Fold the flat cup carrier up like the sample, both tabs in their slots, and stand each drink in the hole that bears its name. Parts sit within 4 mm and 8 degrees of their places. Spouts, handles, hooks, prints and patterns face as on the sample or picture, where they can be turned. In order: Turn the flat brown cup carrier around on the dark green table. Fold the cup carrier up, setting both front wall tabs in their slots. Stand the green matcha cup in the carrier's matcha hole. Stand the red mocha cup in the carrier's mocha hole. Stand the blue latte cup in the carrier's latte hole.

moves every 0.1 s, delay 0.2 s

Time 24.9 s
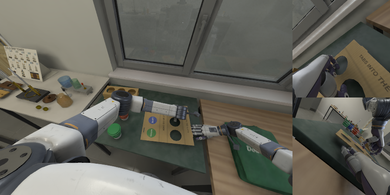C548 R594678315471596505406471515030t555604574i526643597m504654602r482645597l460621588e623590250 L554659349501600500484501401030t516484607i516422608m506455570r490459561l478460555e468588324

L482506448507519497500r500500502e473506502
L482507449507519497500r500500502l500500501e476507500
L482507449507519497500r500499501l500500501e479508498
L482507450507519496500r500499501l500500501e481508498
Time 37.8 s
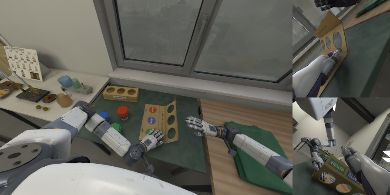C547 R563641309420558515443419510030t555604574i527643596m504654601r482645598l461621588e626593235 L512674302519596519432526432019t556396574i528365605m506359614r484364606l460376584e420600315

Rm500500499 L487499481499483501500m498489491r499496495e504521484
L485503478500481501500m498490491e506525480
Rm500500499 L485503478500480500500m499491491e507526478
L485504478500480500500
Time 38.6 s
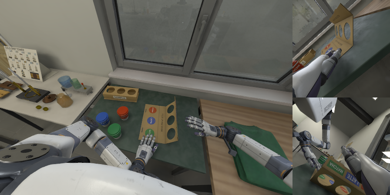C547 R563641309419557515444418510030t555604574i527643596m504654602r482645598l461621588e627593235 L501673288508597523469524408029t556396574i527357597m504347603r482355597l460376584e423615302

Rm500500499l500499500 L500501500
hold
Rm500500499l499502497
Rt501500500l499503497
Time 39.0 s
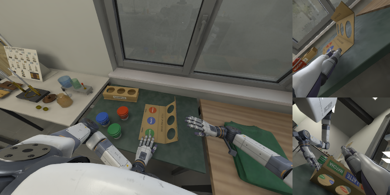C547 R563641309419557514444418510030t555604574i527643596m504653602r482645598l461619590e627593235 L501673288508597523470524408030t556396574i527357597m504346602r482355597l460376584e423616301

Rt511492505i499496506m500498503
Rt523468521i497484516m500487512r501495505l500502497
Rt514438539i496474522m500476518r503483515l503496504
Rt480415545i495468521m500463519r504477518l507492508
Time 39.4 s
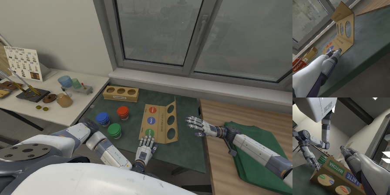C547 R563641309419557515444418510035t567595580i526638603m504650606r483644599l460621588e627593235 L501673288508597523470524408030t556396574i527357597m504346602r482355597l460376584e423616301

Rt441414530m500467511r504472516l510486512
Rt450444513m500478506r502481509l507491507
Rt466471499m500491502r501486505l504494504
Rt488489497
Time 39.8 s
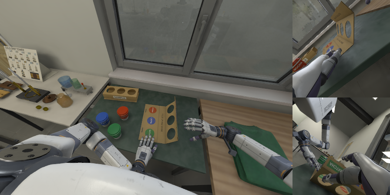C547 R563641309419557515444418510090t537506626i521608623m504612624r487616618l469608600e627593235 L501673288508597523470524408030t556396574i527357597m504346602r482355597l460376584e423616301

Rt493505500i500494502m500493500r500491501l501495503 L500501500
R497500501t497514501i500488502m500488500r500487500l501491505 L502506500500499500500
R494500502500500502500t499515501i500489501r500488500 L504513500500498500500
R491501502t500511500i500490500m500489500r500488500l501494503 L503517499
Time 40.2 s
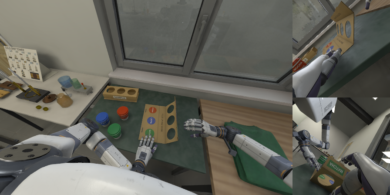C547 R563641309419557515444418510095t516493624i521603625m504603626r487603622l471602603e627593235 L501673288508597523470524408030t556396574i527357597m504346602r482355597l460376584e423616301

R491501502501499503500t500510499i500491499m500489499r500487500l501490503 L501517500e504504497
R491501503501499502500t500504500i500490500m500489500r500488500l501489502 L500516500e504502499
R492501503501499503500t500505500i500490500m499494500r500495500 L500517500m500501502
R492501503t500503500i500495500m499495500r500496500l500495500 L499514499m500504505
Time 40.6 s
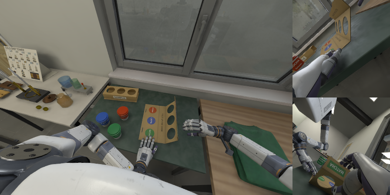C547 R560641310417554514446416509064t515509624i521588625m505588625r487586621l473590609e625595236 L502679288508597524471525408032t556396574i527355595m504344598r482353596l460376584e425618299

R492501503500500503500t499500500i500501500m500499500r500498500 Li500503504m500507508r500504505
R492500504500500503500t500509499i500497499m500496499 Li500505507m501508510r501506507l500501501
R491501504t500501500i500498500m500498500 Li500506508m501508509
R485499504500499502500t501510499i500493500m500497500 L498508499i501505507m501507508r501507508
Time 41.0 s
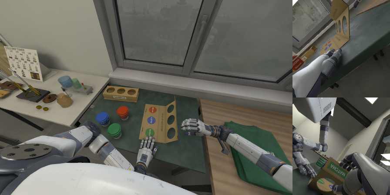C547 R557641311416552514449414508056t515512624i521583626m504583625r487581621l473583609e624597238 L503681289509596527472529408035t556396574i527352591m504341595r482351592l460376584e426619299

R479497504t500497500i501500500m500500501 Li501505507m501508509l500501501
R474496505 Li501506507m501508510
R472496506i500503500 Ll499500499
R471498506 Li500506507m501509511r500507508l499500499
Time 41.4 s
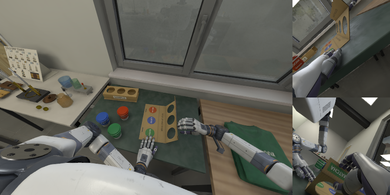C547 R550640312414550514451413508048t515517624i521578625m504580625r487581621l473583609e622599240 L503681289509596528472529409034t556396574i527353593m504342596r482352593l461377586e426619299

R472500506500501501500 Li500507508m501510511l499500498
R471502505m500499499 Li500508509m501511512r500508508l499500498
R471503505 Li500509510m501511513r501508509l499499497
R471505505 Li500510510m501511513l499498496
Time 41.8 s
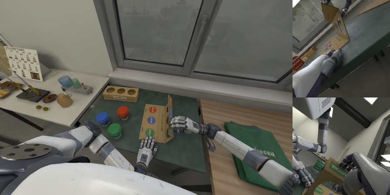C547 R539639314414549514452413508053t515513624i521580625m504581626r487581621l473583609e619601242 L503681289509595528472530409033t556396574i527354593m504343597r482352594l460378586e426619299

R472508505500500500500 Lm501512513r501508509l499498495
R473511505500500501500 Li500510510m501514515l499497494
R473512505 Lm501515515r501508509l500498497
R474514505m500499501e484510512 Lm501516516r501509510l500499498
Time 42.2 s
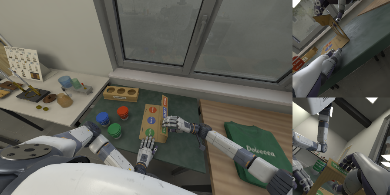C547 R528641316414548514452412508053t515513624i521581625m504581625r487581621l473583609e615605245 L503680289509595529472530409032t556396574i527355595m504344598r482353595l460377585e426619299

R475516505500500500500 Li501510510
R478516505 Li500510510m501516516r501509510l500499499
R480516504i500499500 Li500510510m501517516r501509510l500499499
R488511503500500500500 Lm501517516r501510510
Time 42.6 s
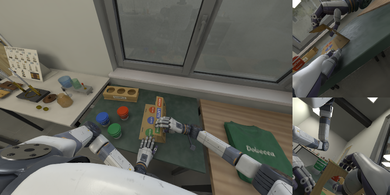C547 R518647318413547514453412508053t515513624i521581625m504581625r487581621l473583609e608609250 L503680290509595529473531409031t556396574i527356596m504345600r482354596l460378586e426619299

Lr501509509l500498498
Li500509510m501517516
Li500509510r501509509
Ri500498500 Li500510510m500517516
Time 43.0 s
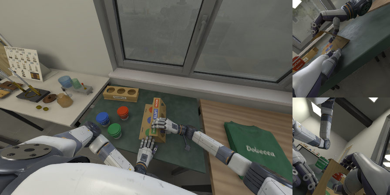C547 R514650318413547514454412507053t515513624i521581625m504581626r487581621l473583609e604612252 L503680290509595530473531409030t556396574i527357597m505346601r482355597l460376585e426619299

Rt500505500i500499500r500495500l500494500 Li500510510
Ri501500500 Li500509509m500518516
Rt500505500i500501500r500495500l500494500 Li500509509m501518516
Rt500504500i500501500r500501500l500494500
Rt500504500i499500500r500501500l500494500 Lm501518517
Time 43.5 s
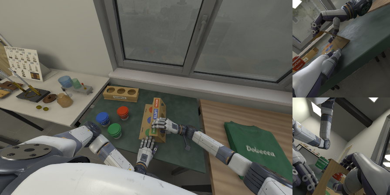C547 R514650318413547514454412507049t515517624i521581625m504581626r487578622l473578609e604612252 L503680290510595530473531409030t556396574i527357597m504346601r482355598l460376584e426619299

Rl500495500
Rt500503500l500495500
Rt500503500l500500501 Li500509508
Rt500503500i501500500l500501500
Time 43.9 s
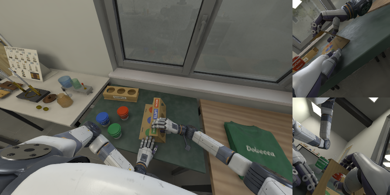C547 R514650318413547514453412507045t515521624i520581625m504580626r487579622l472571609e604612252 L503680290510595530473532409030t556396574i527357597m504346601r482355598l460376584e426619299

Rt500503500 Li500508508m500518516
Rt500503500 Li500508508
Rt500503500
Rt500501500i500498500m500498500l500504500 Lm500519517
Rt501511497i499492499m500495499r500498500 Lr501508508
Rt502523492i499486498m500492498r500497500
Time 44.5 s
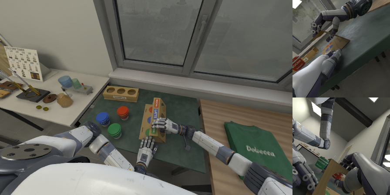C547 R514650318413547514453412507040t516526624i521581625m504581626r487579622l472573609e604612252 L503680290510595530473532409030t556396574i527357597m504346601r482355598l460376584e426619299

Rt503530488i499482497m500490498r500495499
Rt502521491r500495499 Li500507508
Rt501513495i500485497m500491499r500496499l500498500
Rt500506499i500486497m500492499r500496500
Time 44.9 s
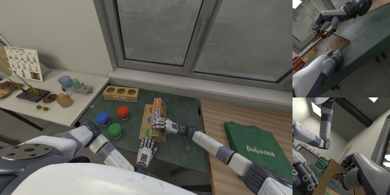C547 R514650318413547514454412507006t518551616i520571624m504572624r487575621l472576609e604612252 L503680290510595530473532409030t556396574i527357597m504346601r482355598l460376584e426619299

Rt500507498i500486497l500498500 Li500507507
Rt501510496i500486496m500493498r500497500l500498500 Lm501520517
Rt501511494r500497500l500498500
Rt501512494i499486496m501493498r500497500l500498500
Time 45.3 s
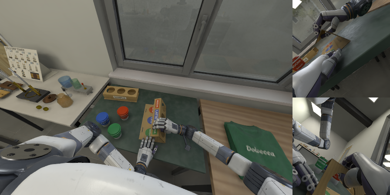C547 R514650318413547514454412507000t518553617i521567624m504568624r487570621l473574609e604612252 L503680290510595530473532409030t556396574i527357597m504346601r482355598l460376584e426619299

Rr500497500l500498500 Lr501507507
Ri499485496r500497500l500498500
Rm500493498l500498500 Li500507506
Rt501512493r500497500l500498500
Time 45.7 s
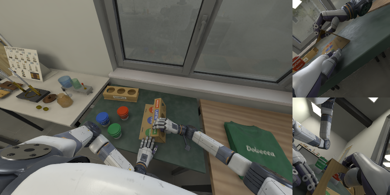C547 R514650318413547514454412507000t518553617i520567625m504567624r487568621l473572609e604612252 L503680290510595530473532409030t556396574i527357598m504346601r482356598l460376584e426619299

R500501502t501513493i500485495m500492498l500498500 Lm501520518
Li499507507
Rr501496499l500498500 Li499508508
R501501502t502514492i499485495
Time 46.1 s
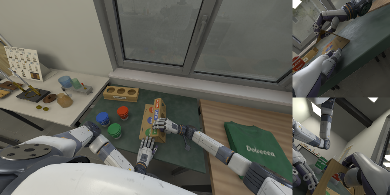C547 R514650318413547514454412507000t518553617i521566625m504567625r487567621l473570609e604613252 L503680290510595530473531409030t556396574i527357597m504346601r482355598l460376584e426619299

Lm501521518
hold
R500501502499500499500l500498500
R495500503498500493500
R490499504497500486500 Lr501506507
R487498504497501481500 Lm501521518
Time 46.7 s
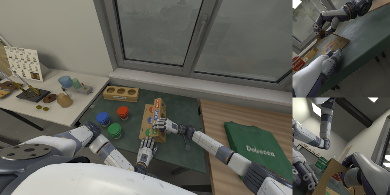C547 R514650319413547514454412507000t518553617i521566625m504567625r488567621l473568609e604612252 L503680290510595530473531409029t556396574i527357597m504346601r482356598l460376584e426619299

R486497504497501479500t501515491l500498500
R484497505496501478500 Lr501505506
R482498505496500478500 Li500507508
R481500505496500478500 L497512496r501506506
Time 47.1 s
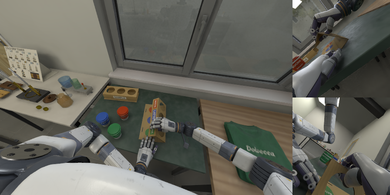C547 R510651319425565512436424510000t518552618i521565625m504566625r488566621l473566609e608606256 L503680290510595530473532409029t556396574i527357597m504346602r482355598l460376584e426619299

R481501505496500477500 Li500506507m501522518
R481502505496501477500
R481503505496501477500t502517491r500498500l500498500 Lr501505505
R481506505497501478500 Li500505506r501506505
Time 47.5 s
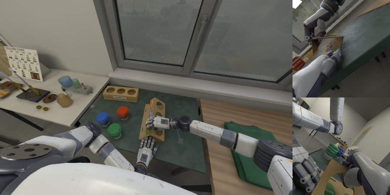C547 R504652320446584508417445513000t518552618i521565625m504566625r488566621l473565609e609592270 L503680290509595530473532409030t556396574i527357598m504346602r482355598l460376584e426619299

R482508505497500477500 Lm501522519
R483510505496500477500
R484511505496501477500 Lr501507507
R486511505497501480500t502518490i500487496l500499500 Li500506506
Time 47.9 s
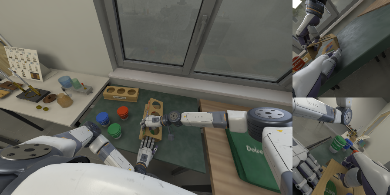C547 R499655321471596505406471514000t518552618i521565625m504566625r488566622l473564609e597571289 L503680290510595530473532409030t556396574i527357597m504346601r482356597l460376584e426619299

R489509504498501483500 Li500505505
R493505504499501489500
Li501505504
Li501505505
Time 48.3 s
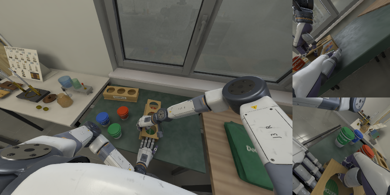C547 R494660322498600500401497515000t518552618i521565625m504566625r488566622l473564609e570551302 L503680290510595530473532409030t556396574i526357597m504346601r482356597l460376584e426619299

Lr502507508
Li501505505m502523520
R497501503499501496500
R496504503498501493500t502518489r500497499l501500500 Lr501506506
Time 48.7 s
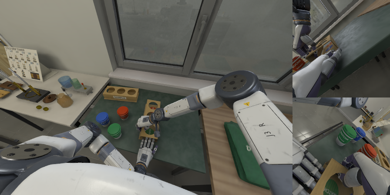C547 R494660322499600501401499515000t518552618i521565625m504566625r488566622l473564609e569550303 L503680290509595530473531409030t556396574i527357597m504346601r482355598l460376584e426619299

R496506503498501492500 Li500505506
R497507503e480497502 Li500506506
R500506503500501497500r500498500l500498499e492502501 Li500505506
R502505502 Li500505505m501524520
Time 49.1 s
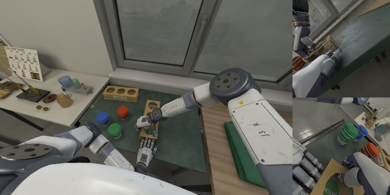C547 R494661322505600499401505515000t518552618i521565625m504566625r488565621l473565610e563548303 L503680290509595530473532409030t556396574i527357597m504346601r483355598l460376584e426619299

R504505502
R505505502t502518489r500497499l500499500
R506505502 Lr501505506
R506504501
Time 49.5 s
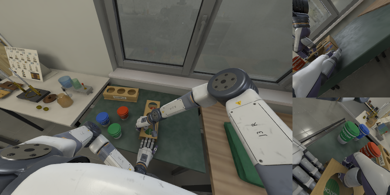C547 R494662322506600500401506515000t518553617i521565625m504566625r488566622l473565609e563549304 L503680290510595530473532409030t556396574i527357597m504346602r482356598l460376584e426619299

R505505501
R501506501e498502500
R498505502 Lr501505505
R499506502 Lm501524520
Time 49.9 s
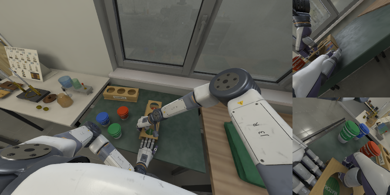C547 R495662322506600500401506516000t518553617i521566625m504566625r488565621l473564609e564549303 L503680290510595530473532409030t556396574i527357597m505346602r483355598l460376584e426619299

R499506502 Lm501525520
Li501504505
hold
Lm501524519
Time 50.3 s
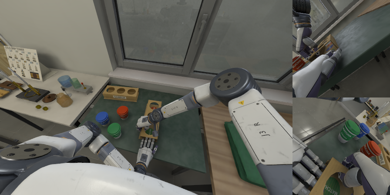C547 R495662322506600500401506516000t518553617i521565625m504565624r488565621l473564609e564549304 L503679290510595530473532409029t556396574i527357597m505346602r482355598l460376584e426619299

Li501504504
L497511498i501503503
Rt502519488i499486496r500498500 L496505499491503503500
L495498501491505503500
L496493502
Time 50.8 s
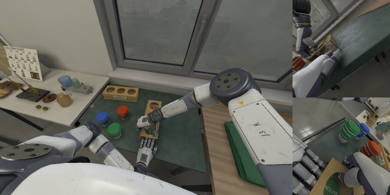C547 R495662322506600500401506516000t518553617i521565625m504565624r488565621l473564609e564549304 L503679290510595530473532409029t556396574i527357597m505347602r483356598l460376584e426619299

L498491501r500502502
L498492498i499498498m501518514r500498498
L498494494i499497497m502516512r499496496
L497495486497501501500i499497497r499496496e501501499
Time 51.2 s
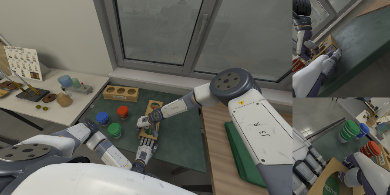C547 R495662322506600499401506516000t518553617i521566625m504565624r487564621l473564609e564549303 L502674290509596526469527409023t556396574i528360600m503356611r483360602l460376584e423616301

Ri500484495r500498500l499499500 L495497479
L494497473e498510485
L494496471m501505503e493514477
L494494472m501501501e490514473
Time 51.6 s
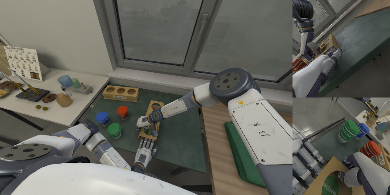C547 R495662322506600500402506516000t519554617i521566625m504565624r487564622l473563609e564549303 L501672284509597524468526409021t556396574i527356597m505364617r482355598l460376584e423617301

L495493475m500494496e490512474
L496495485m499487490e493507483
Lm499487490e496503493
Lm499490491
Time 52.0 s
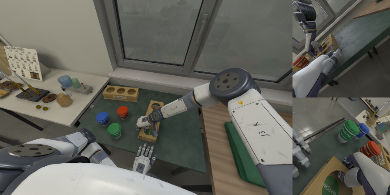C547 R495662322506600500402506516000t519554617i521566625m504565624r487563622l473563609e564549303 L498670273508597523468524409023t556396574i527356597m505361616r482355598l460376584e420623290

Lm499491491
hold
hold
L500501501
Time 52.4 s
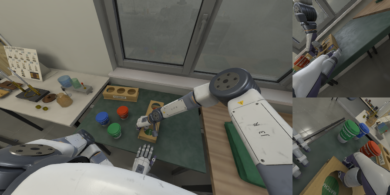C547 R495662322506600500402506516000t519554617i521566625m504565624r487563622l472563609e564549303 L498669273508597523468524409029t556396574i527356597m504349605r482355598l460376584e419623289

hold
hold
L500501501
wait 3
R501503500t500510495i499492498m500497499l500501500 L500499501501500500500
R501500500t499500500i500499500m500499500r500499500l501500500 L500497501e495502494
R501500500t500498500i500502500m500502500r500502500l500502500 L500495501502500499500e493502491
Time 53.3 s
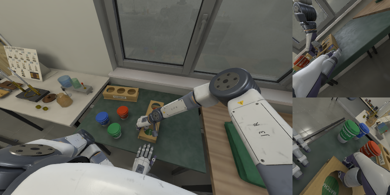C547 R495662322506600500402506516000t519554617i521566625m504565624r487563622l473563609e564549303 L498670273508597523468524409030t556396574i527356597m504347602r482355598l460376584e419623289

R501500500t500496500i500504500m500504500r500505500l500504500 L500495501502500499500e492502490
R501499499t499481504i500510500m500510500r500508500l500510500 L501494501502500499500e494502492
R502498499t498460506i500523500m500517501r500516500l499522500e504500499 L500495500502500499500e494502492
R503496499t497459506i500522500m500522501r500521500l499522500 L500495501502500499500e494501492
